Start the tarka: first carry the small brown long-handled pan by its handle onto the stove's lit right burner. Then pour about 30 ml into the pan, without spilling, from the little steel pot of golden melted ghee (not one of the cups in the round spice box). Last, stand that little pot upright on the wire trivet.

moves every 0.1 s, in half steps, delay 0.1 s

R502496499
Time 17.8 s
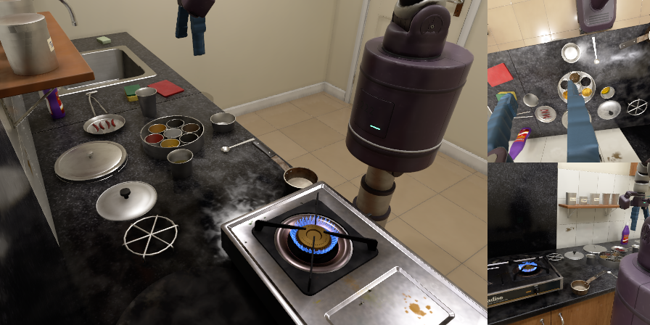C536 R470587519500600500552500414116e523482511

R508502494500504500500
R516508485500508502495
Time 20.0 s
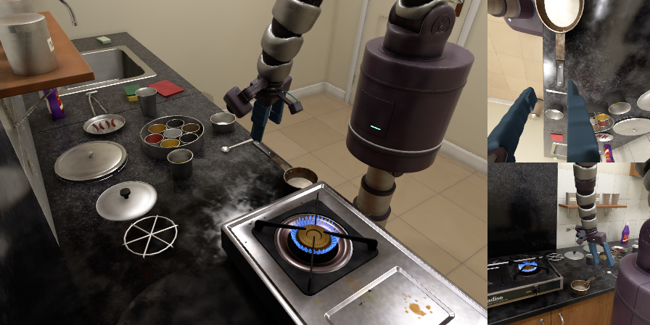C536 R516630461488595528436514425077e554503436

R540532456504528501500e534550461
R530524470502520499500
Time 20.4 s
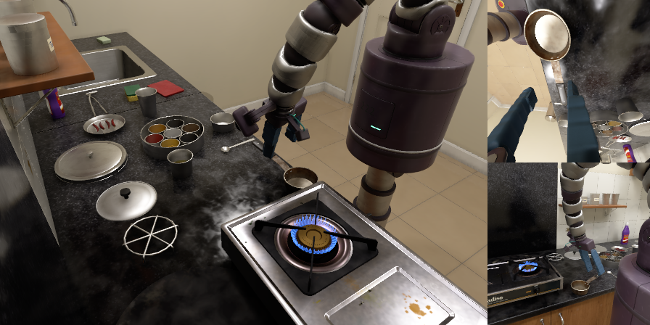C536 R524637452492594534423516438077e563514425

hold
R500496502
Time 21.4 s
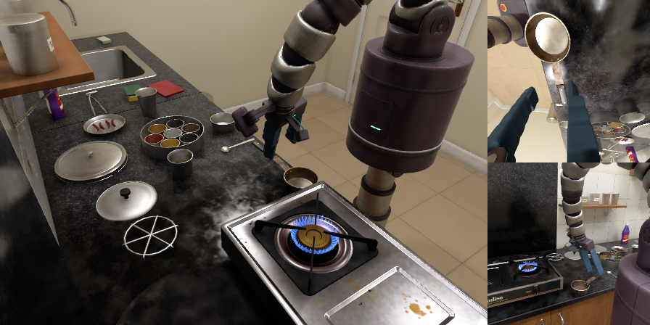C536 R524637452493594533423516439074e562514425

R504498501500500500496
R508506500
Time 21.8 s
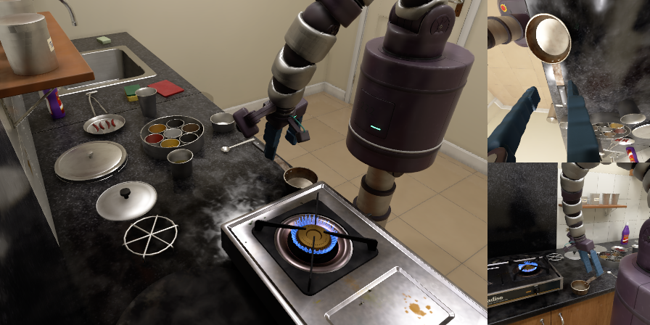C536 R525638452493594533423516439067e562514425

R521548499500500500484e488534489
R520550503e491540494
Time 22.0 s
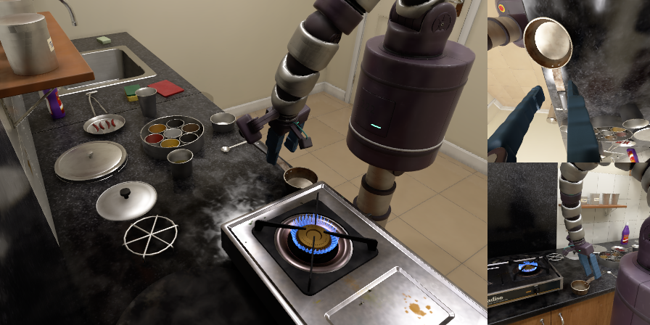C536 R526643451492594534422515439055e562517423

R517546508498498500488e494542499
R512528511e496524501
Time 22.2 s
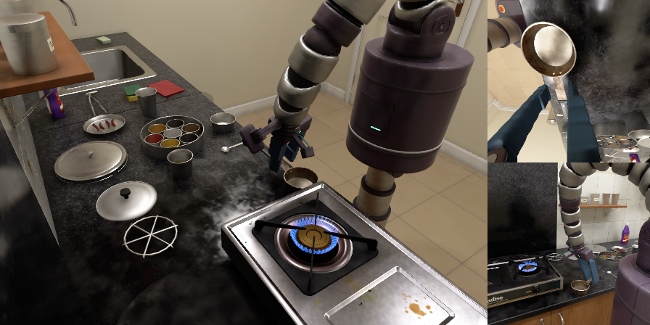C536 R528649452493594534423516439041e561522423

R509518513500500500497
R508510510
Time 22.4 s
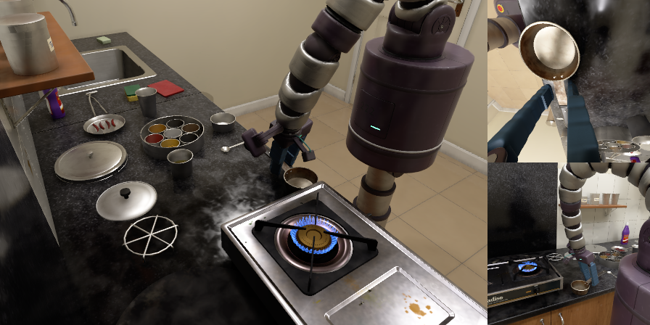C536 R529652453493594533423516438034e561525423

R504504507
hold
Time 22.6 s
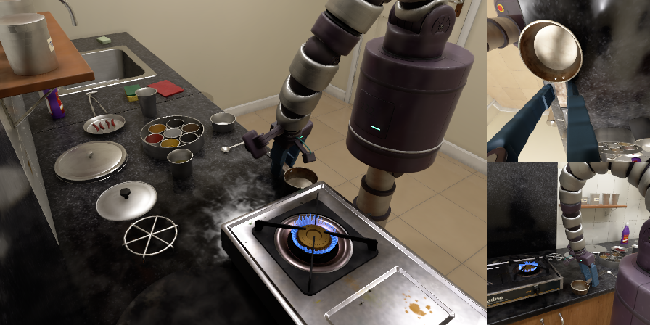C536 R530653454493594533423516439034e560526423

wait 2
R502498500
R502498500500500500466
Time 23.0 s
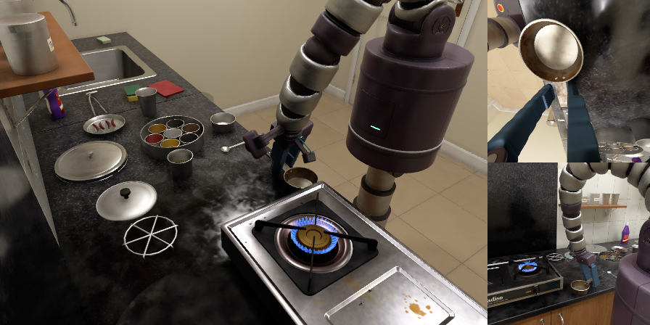C536 R530654454493594533423516438034e560526423

hold
hold
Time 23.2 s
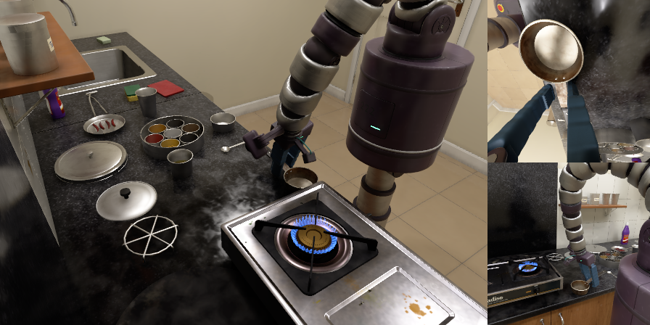C536 R530654454493594533423516438030e560526423

hold
hold
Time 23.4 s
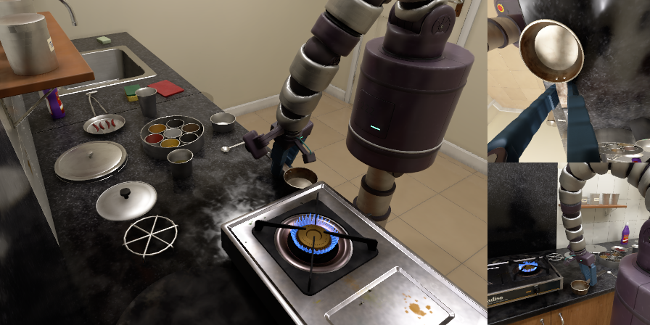C536 R530654454493594533423516438016e560526423

R501494502
R501488502
R502476500
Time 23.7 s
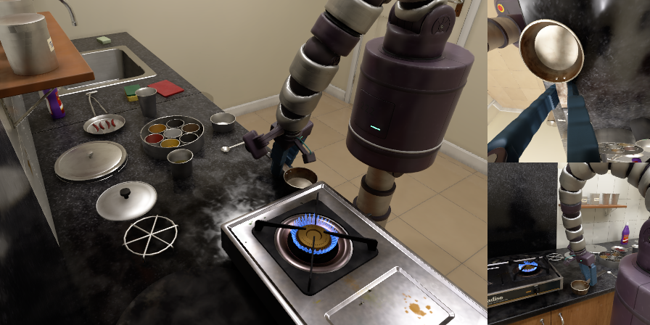C536 R530654454493594533423516439016e560526423

R502466500
R500456498
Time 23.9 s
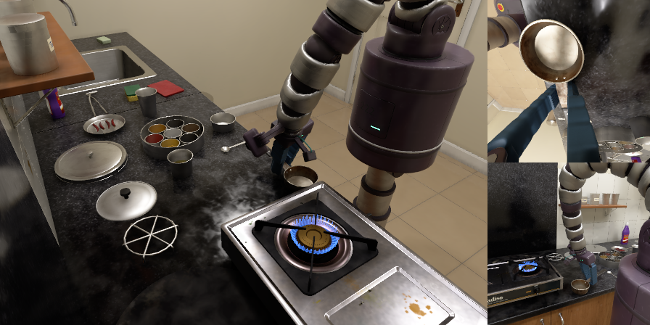C536 R530652454492594533423516438016e561524423

R500452498
R500458500
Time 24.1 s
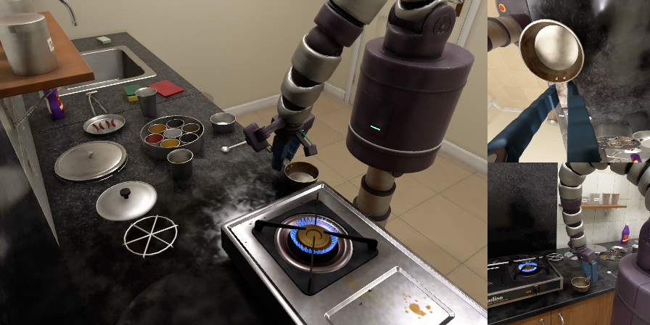C536 R530647454492594533423516438016e562520422

R501468502
R503482503
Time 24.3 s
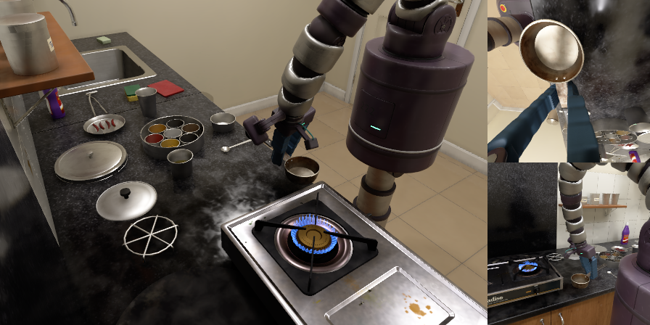C536 R530643454492594533423515438016e563516423

R503492503
hold
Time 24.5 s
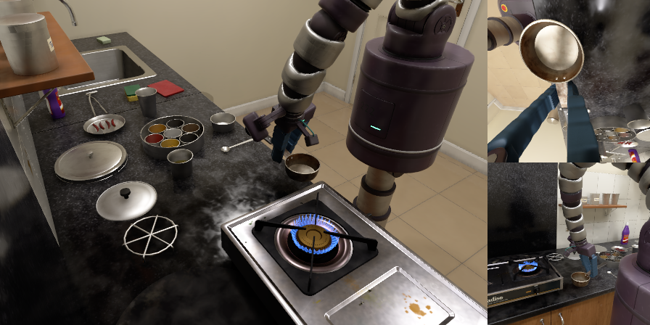C536 R530641454492594533423516438016e564515422

R501496502498500500500
hold
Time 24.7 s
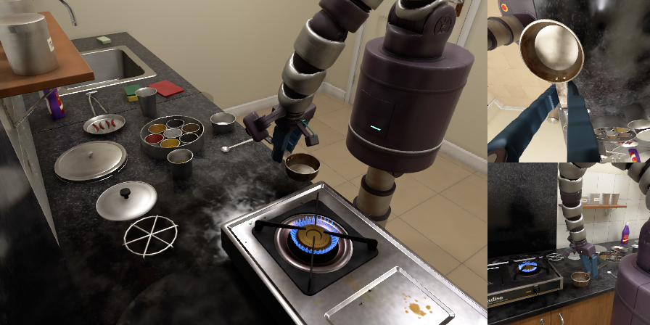C536 R530641454492594534423516438016e564515422

hold
R500486500500498500500
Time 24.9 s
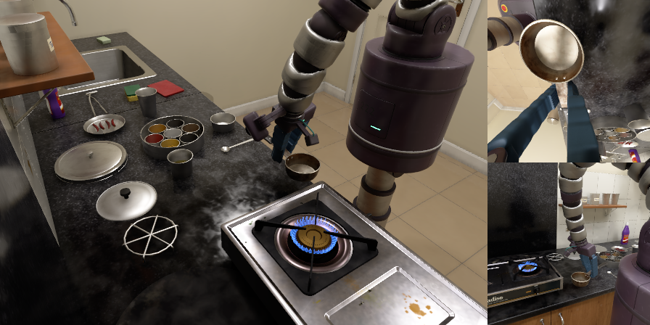C536 R530641454492594533423515438016e563515423

R499472498498492500500
R496452493499486498500
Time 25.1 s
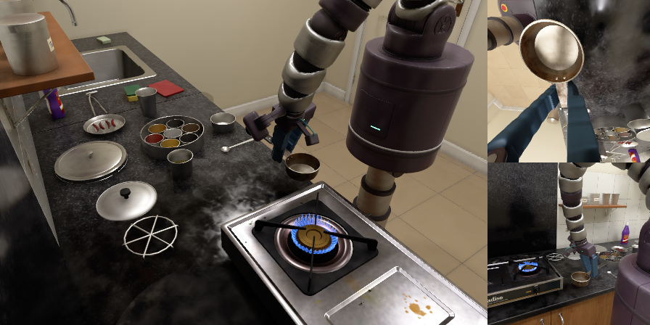C536 R530640454492594533423515438016e564514423

R491434487500480498500
R489424479502474500500
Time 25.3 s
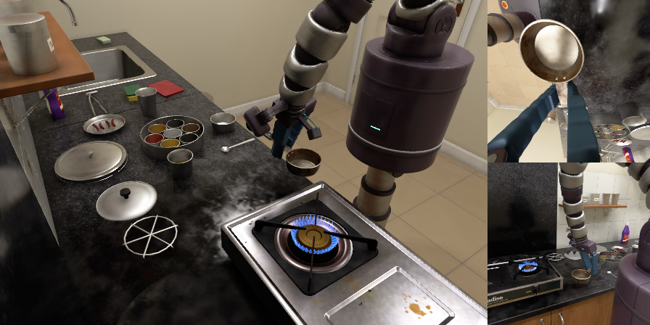C536 R529636453491594532427515434016e565510423

R487422470500468500500
R487436460500466500500
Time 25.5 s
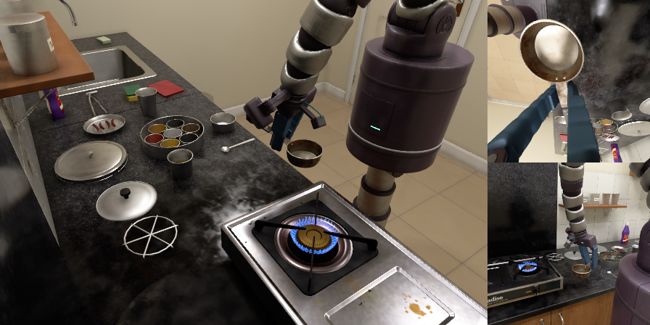C536 R528628451487594531434515427016e569503423

R485454451500464498500
R487464443500462500500
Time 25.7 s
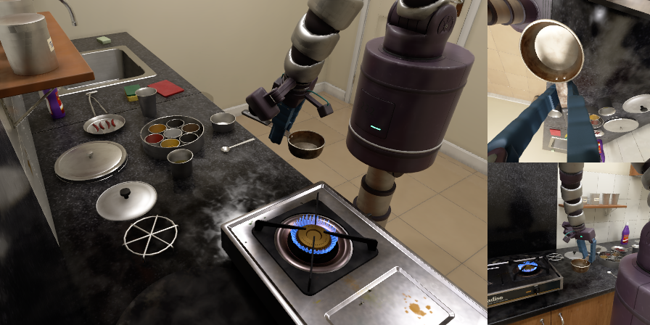C536 R526621447483594529444515419016e572497423

R488472441500464500500
R492478440498464500500
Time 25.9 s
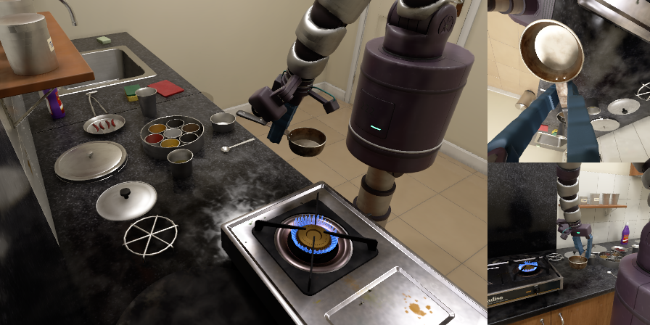C536 R525617440479594527457516411016e575495422

R493482436498464500500
R495484437498464500500
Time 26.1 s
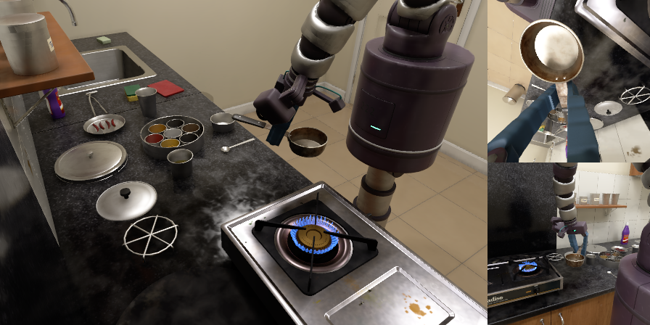C536 R523615433476594524469516406016e578493420

R497486435498464500500
R499488436499464498500
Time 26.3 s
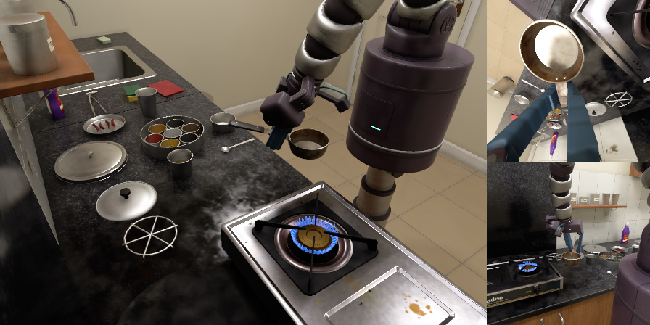C536 R523613426472594520483516403016e580492419

R500490432499462498500
R502492433498464500500
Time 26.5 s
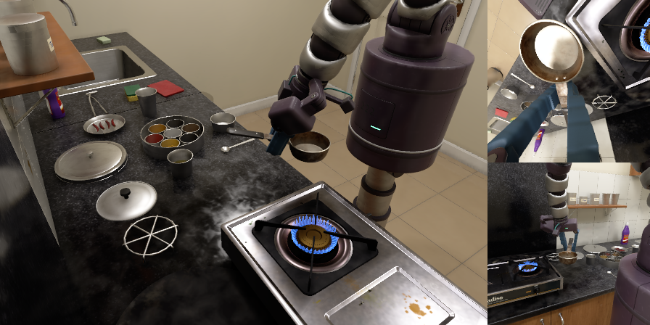C536 R522612419470594517497516401016e581492417

R504494433498464500500
R506496434498464500500
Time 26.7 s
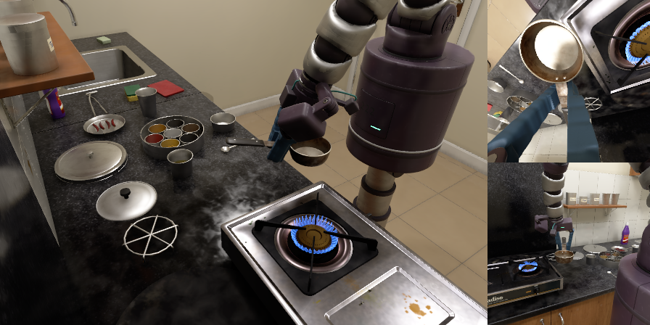C536 R522612411468594512510516402016e582491416

R508496434499464498500
R510496434499464498500
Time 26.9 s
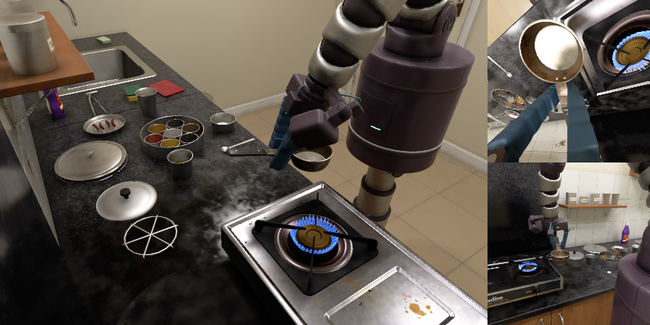C536 R523612403466594507524516404016e582492414

R510498434498464500500
R511498437498464500500
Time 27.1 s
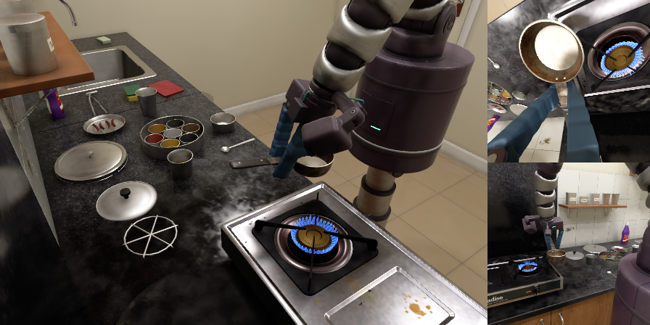C536 R524612396466594503537516409016e582492413

R514496435499462498500
R516496436499462498500
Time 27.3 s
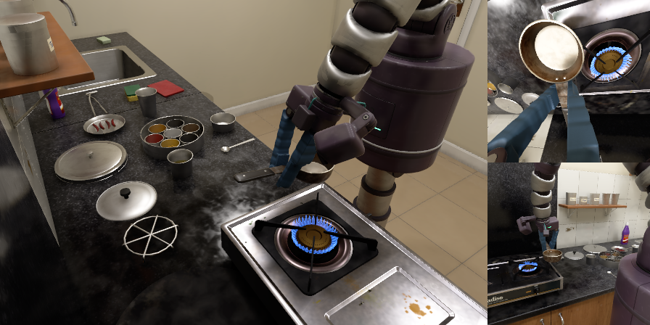C536 R525613388465594498549516415016e582492411

R515496438498462500500
R518496443498464500500
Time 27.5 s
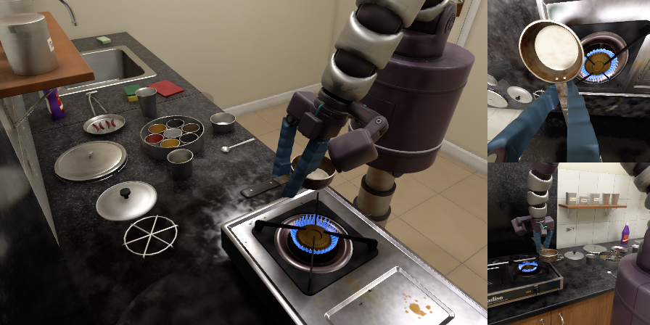C536 R526613381467594493562516423016e581492410

R520496445500464498500
R519498447500464498500
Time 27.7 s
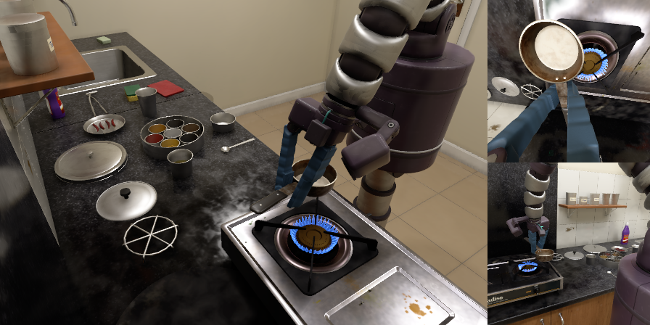C536 R528613374468594488572516432016e581492409

R520500445499464498500
R522502446498464500500
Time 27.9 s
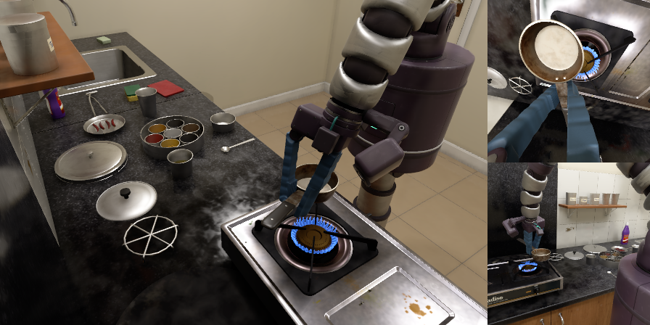C536 R530613368470594484580516443016e579493408

R524502446498462500500
R523506450500464500500
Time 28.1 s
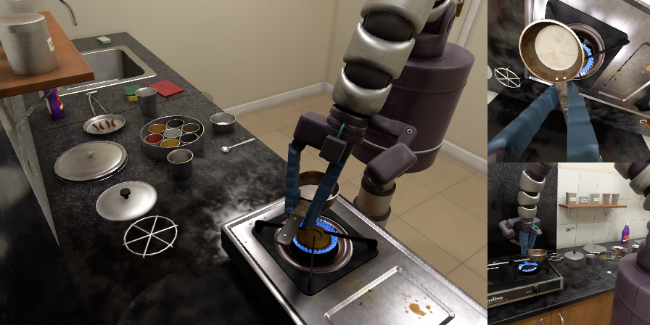C536 R532614361472594480587516454016e577494407

R519510457500468500500
R514510475498480500500
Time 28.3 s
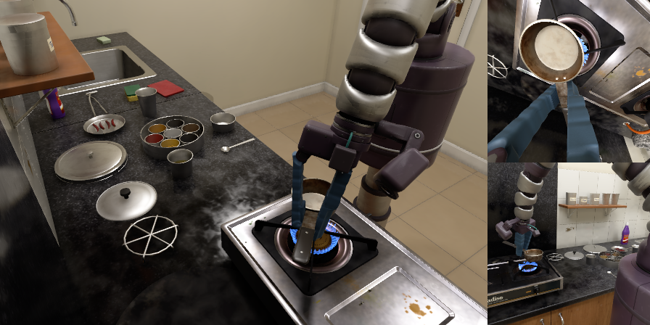C536 R535615355475594476593516467016e576495406

R508508492498490500500
hold
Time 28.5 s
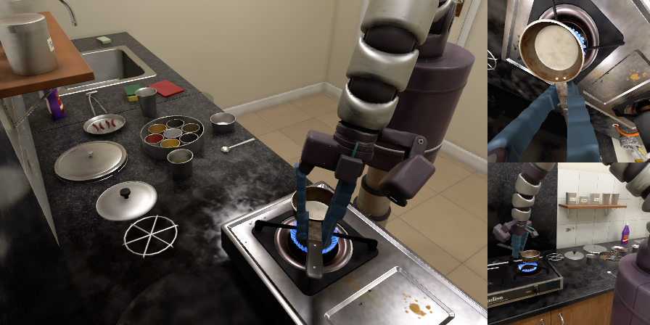C536 R536617352478594474596516475016e574497405

hold
hold
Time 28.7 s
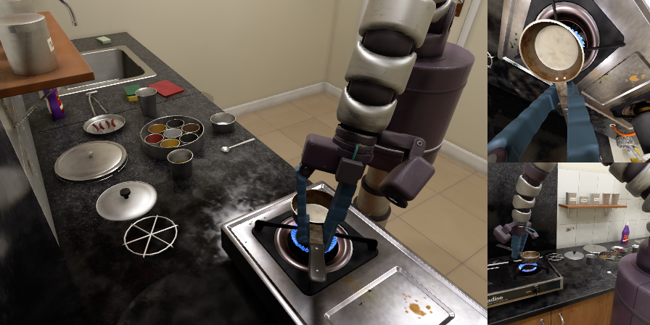C536 R536618351478594473596516477016e574498405

hold
R502500499502500500500
R504504493
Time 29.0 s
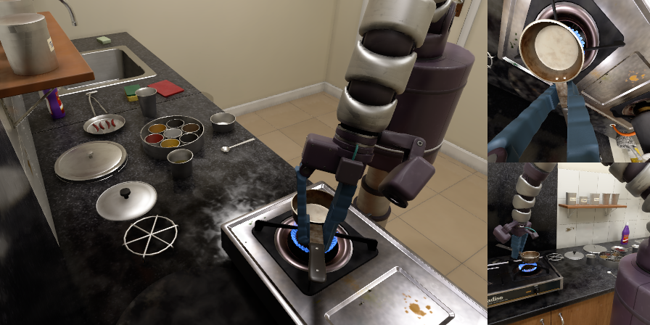C536 R536618351478594473596516477016e574498405

R505506489
R503504486
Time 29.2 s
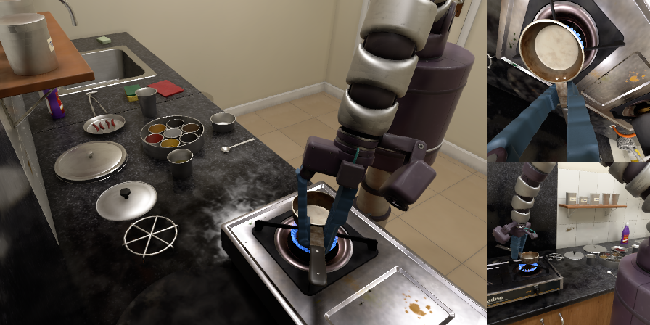C536 R537619351478594474596516477016e574499404

R502504490500500500500
R503504495
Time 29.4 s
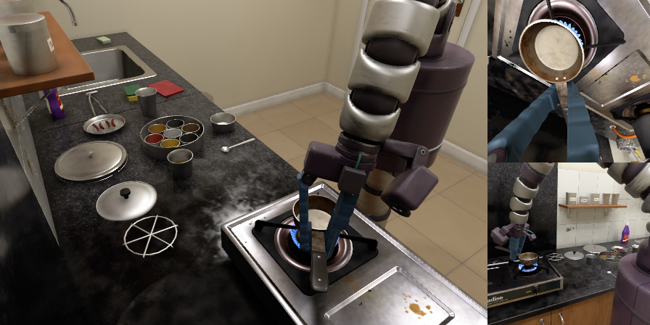C536 R537620349478594474596516477016e575501402

R502504500
hold
